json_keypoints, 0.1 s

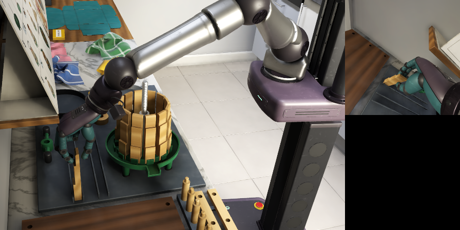R 705 323 145, 0 0 -100, 99 16 0, 18, tips 15 28 124, 24 62 126, 6 61 126, -10 40 66, -21 39 59. Base. Camera 630 1134 791, -16 -83 -54, -99 14 7
{"arm": {"points": [704.7, 323.2, 265.2, 685.8, 320.2, 145.2, 723.4, 326.4, 145.2], "thumb": [15.1, 28.4, 124.3], "index": [23.8, 62.0, 125.7], "middle": [6.5, 61.1, 125.8], "ring": [-9.5, 40.3, 65.9], "little": [-21.2, 39.3, 59.3]}, "base": [0.0, 0.0, 0.000]}

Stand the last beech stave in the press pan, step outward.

{"arm": {"points": [703.8, 326.2, 264.9, 689.2, 323.9, 144.9, 717.9, 328.7, 144.9], "thumb": [15.1, 32.5, 124.3], "index": [23.8, 56.0, 125.7], "middle": [6.5, 55.0, 125.8], "ring": [-10.4, 40.2, 65.5], "little": [-20.6, 39.1, 58.4]}}
